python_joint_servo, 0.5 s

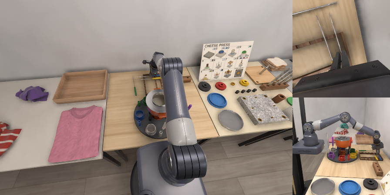R joints 2 78 34 14 54 80, 768 15 41, 26 18 -95, 97 -1 26, 7. Torso joints 549. Base. Head -7 54. Camera 14 145 764, 58 -7 -81, -12 -99 0
arm.servo_j([0.039, 1.362, 0.596, 0.237, 0.936, 1.396])
arm.gripper.move(0.007)
torso.move(0.549)
base.move(0.000, 0.000, 0.000)
head.move(-0.120, 0.950)

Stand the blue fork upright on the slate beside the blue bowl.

arm.servo_j([0.037, 1.397, 0.562, 0.237, 0.935, 1.398])
arm.gripper.move(0.009)
